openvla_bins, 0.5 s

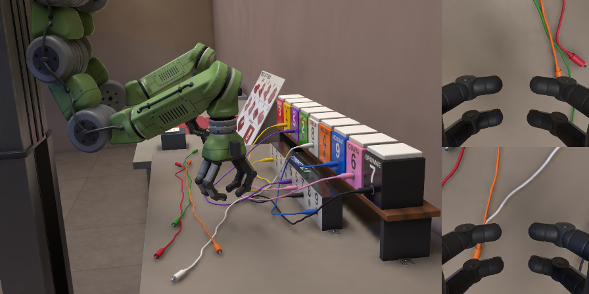R 13 111 1052, 5 97 25, 84 -18 52, 23, tips 19 -19 131, 18 20 130, -18 20 131, -18 -20 131. L -46 -37 1559, 6 97 24, -92 -4 39, 24, tips 19 20 130, 18 -20 130, -18 -20 131, -18 20 131. Base. Camera 447, -5 -97 -24

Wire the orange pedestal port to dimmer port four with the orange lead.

112 141 70 131 184 142 47 128 128 128 128 128 128 128 128 128 128 128 128 82 137 156 125 71 113 47 128 128 128 128 128 128 128 128 128 128 128 128 128 128 128
